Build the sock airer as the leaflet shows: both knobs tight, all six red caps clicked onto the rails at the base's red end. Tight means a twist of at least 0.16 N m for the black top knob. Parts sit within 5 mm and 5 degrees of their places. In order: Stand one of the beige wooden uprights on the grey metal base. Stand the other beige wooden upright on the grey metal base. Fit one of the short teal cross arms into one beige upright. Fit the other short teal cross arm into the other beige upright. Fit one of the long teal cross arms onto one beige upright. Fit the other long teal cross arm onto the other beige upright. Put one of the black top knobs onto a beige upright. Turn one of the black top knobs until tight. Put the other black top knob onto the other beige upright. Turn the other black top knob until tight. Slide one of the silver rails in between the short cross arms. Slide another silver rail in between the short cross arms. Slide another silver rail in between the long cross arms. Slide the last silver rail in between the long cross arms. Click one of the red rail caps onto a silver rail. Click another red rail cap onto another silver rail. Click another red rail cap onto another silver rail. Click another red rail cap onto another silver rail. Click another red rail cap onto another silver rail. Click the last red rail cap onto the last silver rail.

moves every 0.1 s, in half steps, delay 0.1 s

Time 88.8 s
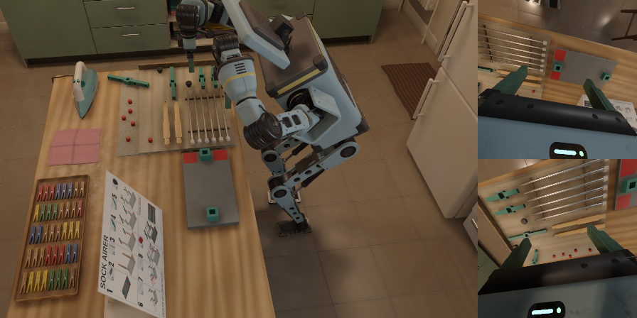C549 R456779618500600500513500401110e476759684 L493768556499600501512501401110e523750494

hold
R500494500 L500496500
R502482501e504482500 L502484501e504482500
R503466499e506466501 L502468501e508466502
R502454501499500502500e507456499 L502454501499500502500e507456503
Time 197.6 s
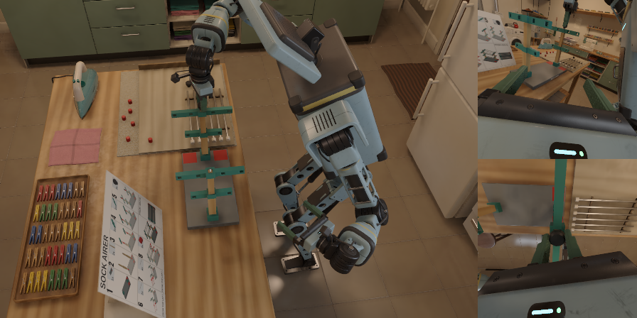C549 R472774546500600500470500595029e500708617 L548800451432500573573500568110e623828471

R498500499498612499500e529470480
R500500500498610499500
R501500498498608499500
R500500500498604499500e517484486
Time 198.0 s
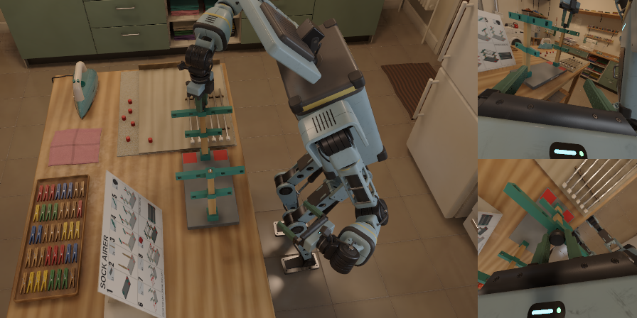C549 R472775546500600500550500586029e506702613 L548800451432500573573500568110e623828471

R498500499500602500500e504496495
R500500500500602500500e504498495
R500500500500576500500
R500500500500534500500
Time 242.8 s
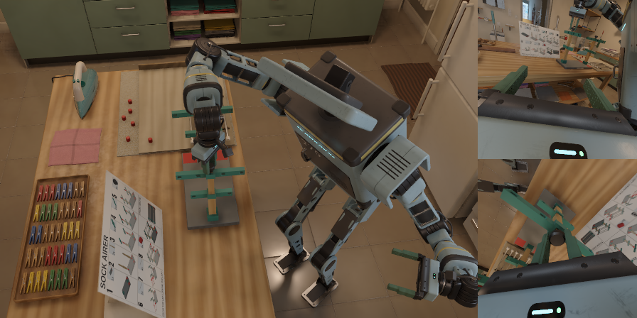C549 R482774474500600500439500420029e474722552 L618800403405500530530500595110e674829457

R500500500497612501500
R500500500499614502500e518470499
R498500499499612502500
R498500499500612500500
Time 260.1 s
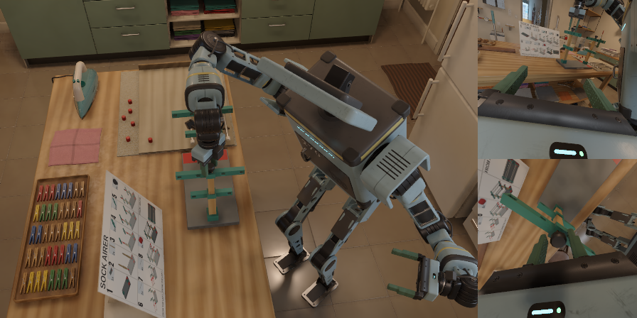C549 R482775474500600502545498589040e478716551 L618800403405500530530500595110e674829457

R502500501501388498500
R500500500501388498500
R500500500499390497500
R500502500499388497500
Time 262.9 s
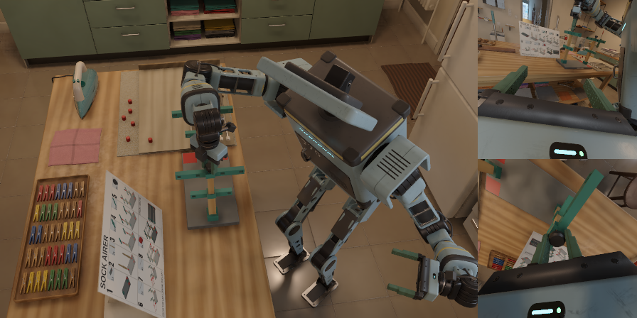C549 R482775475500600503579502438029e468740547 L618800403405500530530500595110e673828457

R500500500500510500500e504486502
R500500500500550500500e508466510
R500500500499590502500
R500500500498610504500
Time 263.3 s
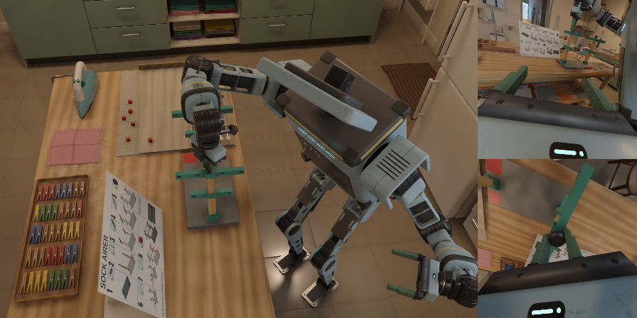C549 R482775475500600503561502421029e469737548 L618800403405500530530500595110e674829457

R498500499500612504500e506478505
R498500499501612503500
R500500500499612502500
R500500500498612504500e506482505
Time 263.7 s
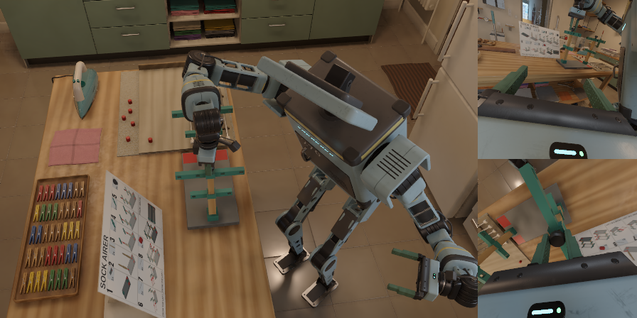C549 R482775474500600503483503402029e470732549 L618800403405500530530500595110e673828457

R500500500500612504500
R500500500500612504500e509476504
R498500499498612504500
R498500499498608504500
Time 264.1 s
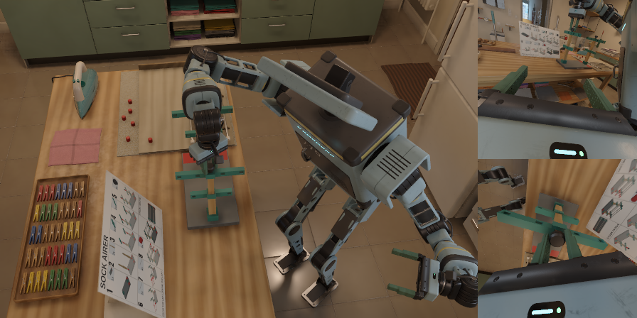C549 R482775475500600503415502447029e472728549 L618800403405500530530500595110e673828457

R498500499500608504500
R498500499499610506500
R498500499499610506500
R500500500500610504500
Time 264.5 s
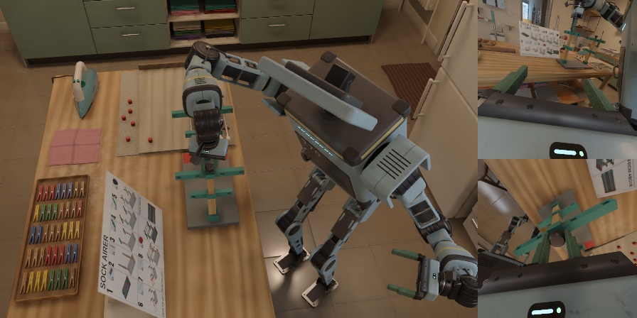C549 R482775474500600503403500525029e473725550 L618800403405500530530500595110e673828457

R499500502500612504500e513476501
R497500501500614504500
R497500501502614505500
R500500500503612503500e520468496
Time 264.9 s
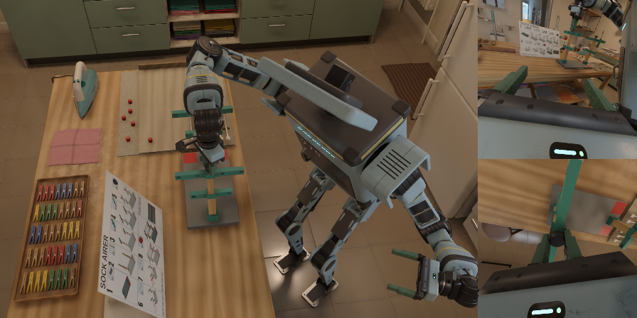C549 R482776474500600502454498589029e475721551 L618800403405500530530500595110e673828457

R500500500503612503500
R500500500503612503500
R499500502501612503500
R499500502500610504500
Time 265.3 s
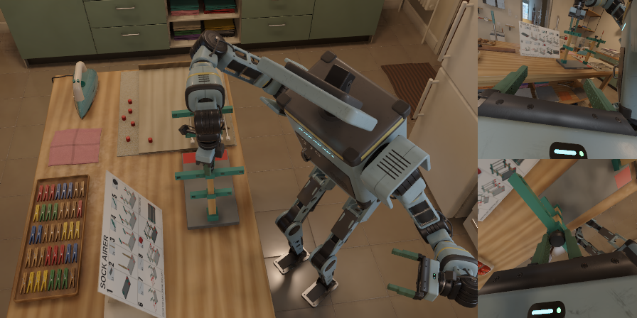C549 R482776474500600503535497594029e479715550 L618800403405500530530500595110e673828457

R500500500500604504500e524468496
R500500500501566503500
hold
hold
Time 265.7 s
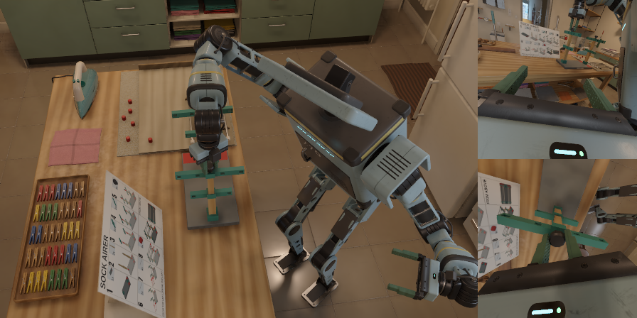C549 R482776475500600503582498558029e483709550 L618800403405500530530500595110e673828457

hold
R498500499500500500515
R498500499500500500511
R500500500
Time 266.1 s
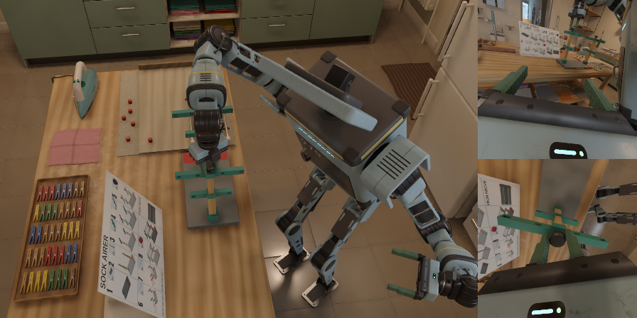C549 R482776474500600503582498557039e483710550 L618800403405500530530500595110e673828457

hold
R502500501500478500500e485520504
R500500500500436500500e463552505
R498502499501408498500
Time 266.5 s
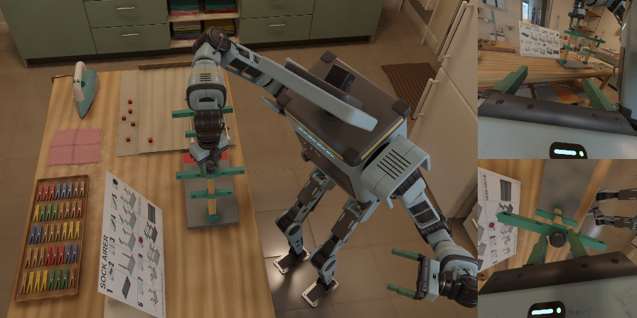C549 R482776475500600503574498567040e482711550 L618800403405500530530500595110e673828457

R498500499500398496500
R500500500500398496500
R502500501499396497500
R500500500501396498500
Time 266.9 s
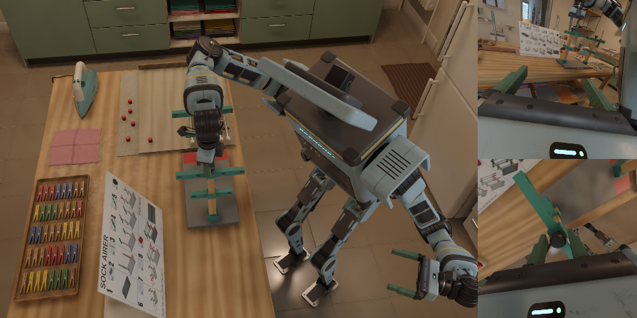C549 R482776474500600503508497600040e476720550 L618800403405500530530500595110e673828457

R500500500501396498500
R500502500502398496500e492518498
R500502500500398496500e497506501
R500500500499398497500
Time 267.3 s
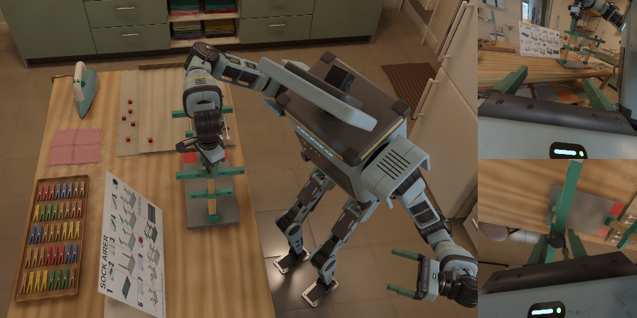C549 R482776475500600504436497577040e473725550 L618800403405500530530500595110e673829457

R500498500499396497500
R500500500501396498500e492518498
R498500499501396498500
R500500500502396496500
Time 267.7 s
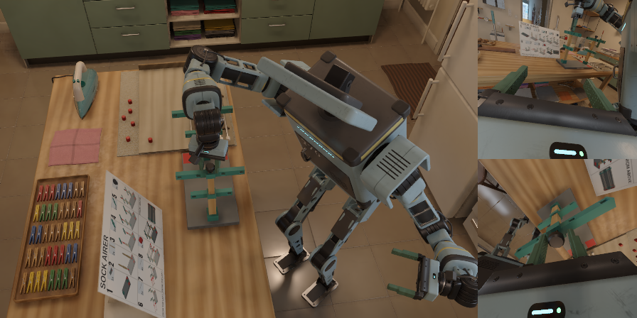C549 R482775474499600503401499510040e472728549 L618800403405500530530500595110e673828457

R500502500502396496500e494516499
R500500500500396496500
R502500501500398496500
R500502500501398498500
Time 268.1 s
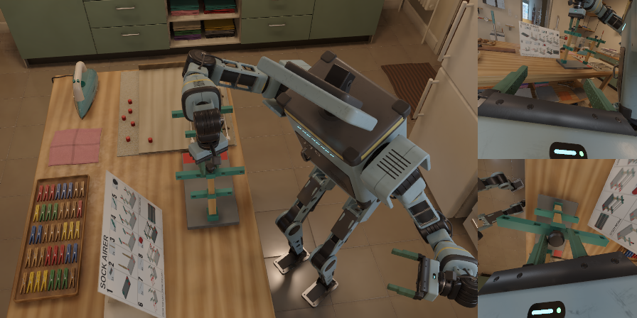C549 R482775474500600504422502438040e471732549 L618800403405500530530500595110e673828457

R500500500501396498500e496512498
R500500500502396496500
R500500500502396496500
R500500500499398497500
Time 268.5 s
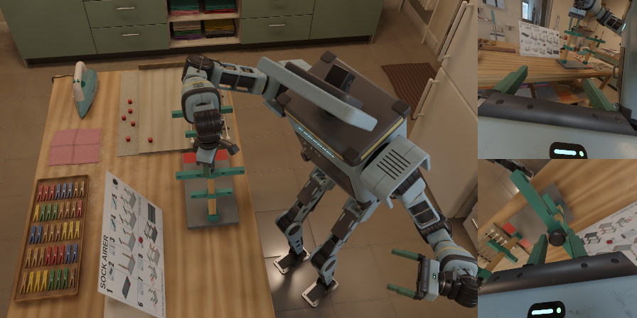C549 R482775475499600504488504401040e469735548 L618800403405500530530500595110e673828457

R500500500499396497500e501496503
R500500500502396496500e503490503
R500500500502396496500
R500500500501420498500
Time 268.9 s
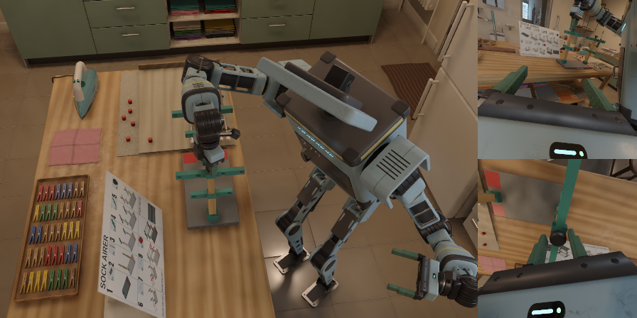C549 R482775475499600504560503420040e469736548 L618800403405500530530500595110e674829457

R498500499500460500500
R500500500e502492501
Re502492501
hold
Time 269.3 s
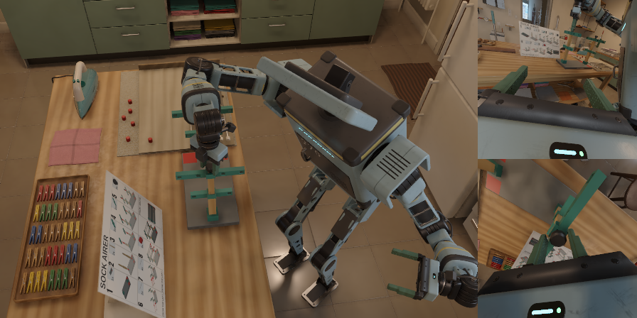C549 R482775475499600503580503440040e469737547 L618800403405500530530500595110e673828457

R500502500501502498460
hold
R500500500500500500500
hold
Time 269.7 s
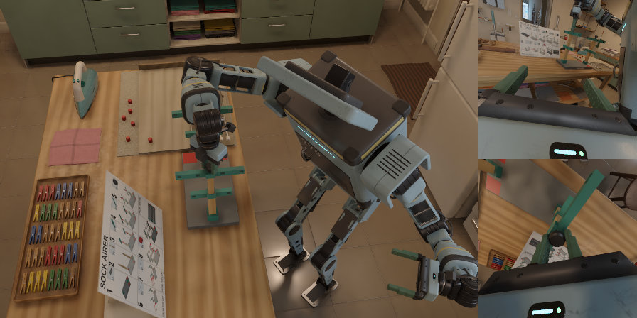C549 R482776475500600504579503439029e469737547 L618800403405500530530500595110e673828457

hold
hold
R500500500500524500500
R500500500499564502500
R500500500498594504500
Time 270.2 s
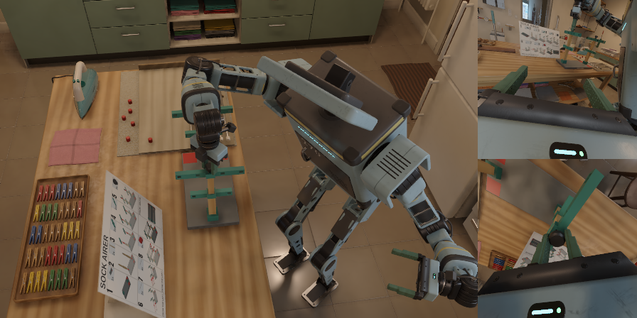C549 R482776475500600504575503434029e469737547 L618800403405500530530500595110e673828457

R500500500498604504500e505482509
R498500499498606504500
R498500499500606504500
R498500499498606504500e506480505
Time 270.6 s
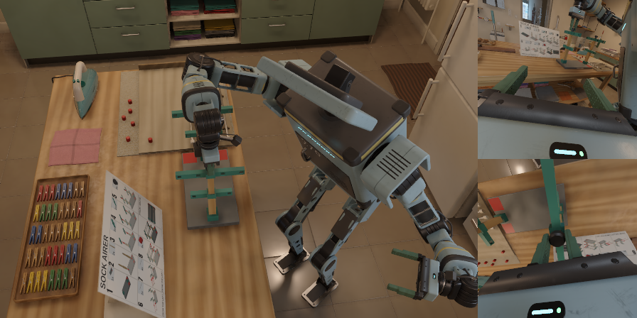C549 R482776475500600503512503401029e470734548 L618800403405500530530500595110e673828457

R500500500498604504500
R500500500498606504500
R500500500497604505500
R498500499497604505500e509478504
